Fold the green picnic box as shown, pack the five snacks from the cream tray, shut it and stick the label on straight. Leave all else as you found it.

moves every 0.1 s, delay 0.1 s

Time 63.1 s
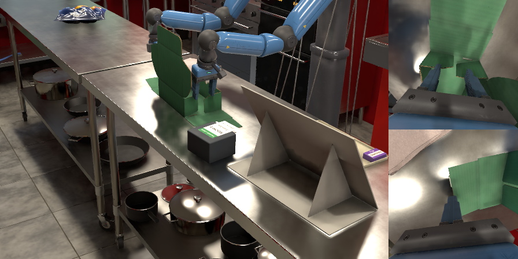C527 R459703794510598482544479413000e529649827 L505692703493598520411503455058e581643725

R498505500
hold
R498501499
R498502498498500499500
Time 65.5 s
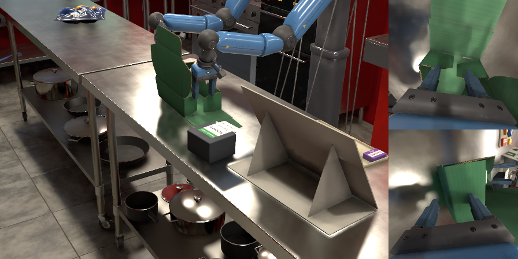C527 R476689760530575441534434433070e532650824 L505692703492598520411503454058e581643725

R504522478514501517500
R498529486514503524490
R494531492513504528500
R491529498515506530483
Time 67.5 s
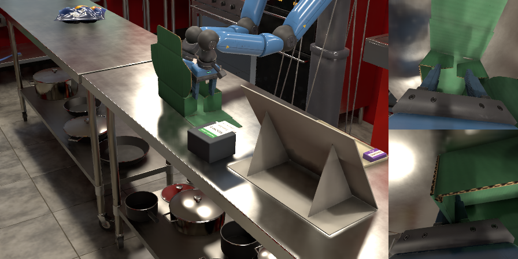C527 R475705753462591480545500411013e555659819 L505692703493598521411503454058e581643725

R497512501 L500500500
R497516501 L499495500
R497519501 L498491500
R497519501500500499507 L496490499
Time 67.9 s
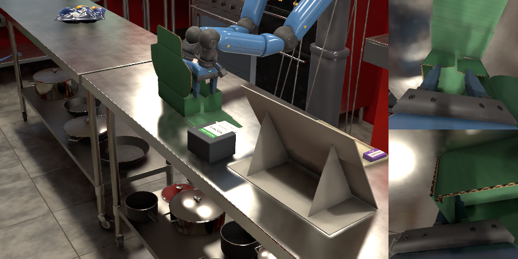C527 R475705753462590481545500411014e555660819 L506690704492598520411502454058e582644725

R498518501 L496495499
hold
hold
hold
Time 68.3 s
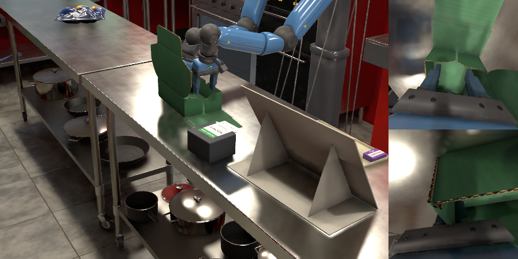C527 R475706753462591481545500411014e555659819 L506687704492598520411502454058e581644725

hold
hold
hold
L495503497
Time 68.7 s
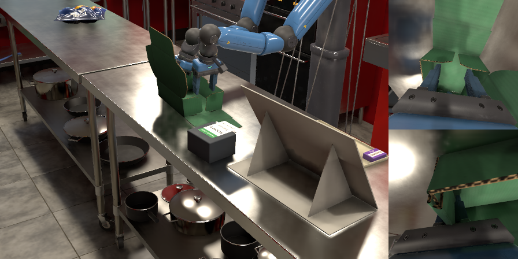C527 R475706753463591481545500411014e554659819 L506687704492598520411502454058e581644725

R497516501500500500507 L494503497
L495503498
hold
hold
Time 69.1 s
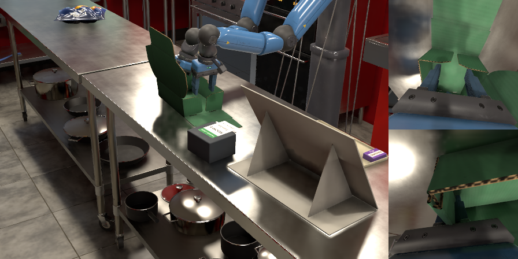C527 R475706753463591481545500411013e554659819 L505687703492598520411502454058e581643725

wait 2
R498516500500499500509
hold
L497502498
hold
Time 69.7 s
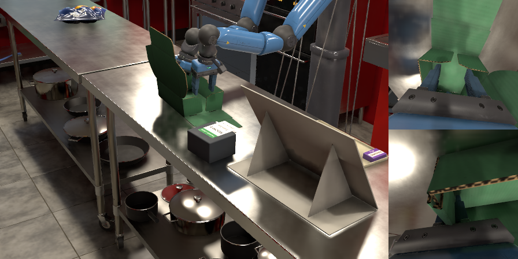C527 R475707753463591481545500411014e554659819 L505688704492598520411502454058e581643725

R497515501
hold
hold
hold
R497515500499500501505
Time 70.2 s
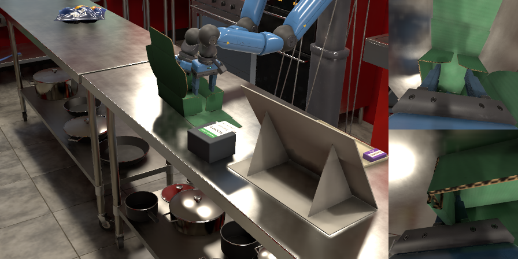C527 R475707754463591481545500411014e554659819 L505688703492598520411502454058e581643725

hold
hold
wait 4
R497515501500499501509
hold
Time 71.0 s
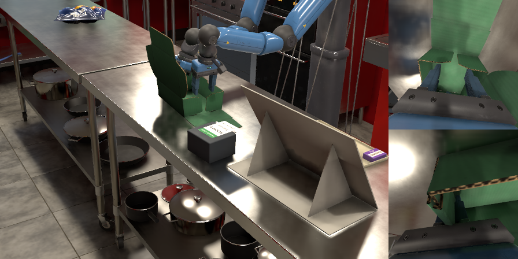C527 R475707753463591481545500411013e554659819 L505687703492598520411502454058e581643725

hold
hold
hold
R497502499500500500500
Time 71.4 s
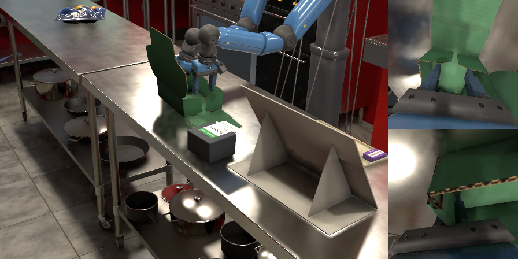C527 R475707754463591481545500411014e554659819 L505688703492598520411502454058e581643725

hold
hold
hold
hold
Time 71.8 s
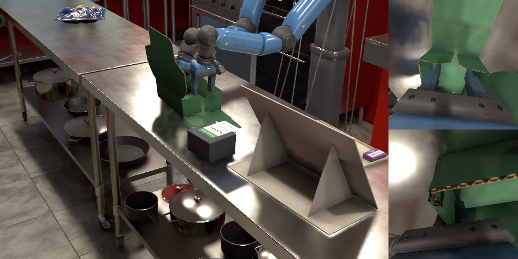C527 R474706753464591482545500411014e554659818 L504688703492598520411502454058e581643725

hold
R500500500500500500500
R500500500
hold
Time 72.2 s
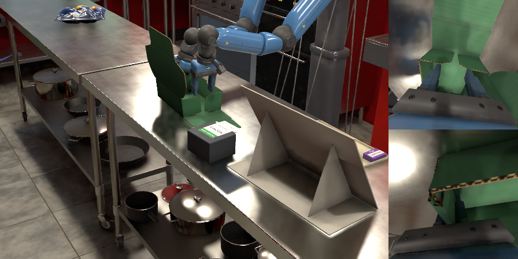C527 R475706753464592482545500411014e554659818 L505688703492598520411502454058e581643725

hold
R500507502499500501508
R500514503499501502510
R500515503
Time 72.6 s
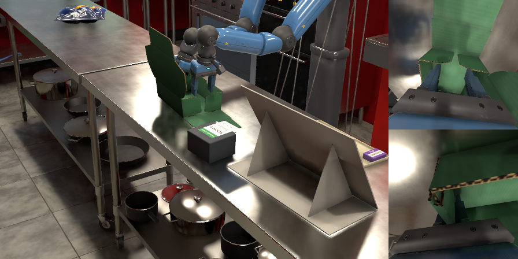C527 R474706753464591481545500411014e554659818 L505688703492598520411502454058e581643725

R501515503500501501518
R500515505502502502500
R499513506504503504512
R498513507505503505500
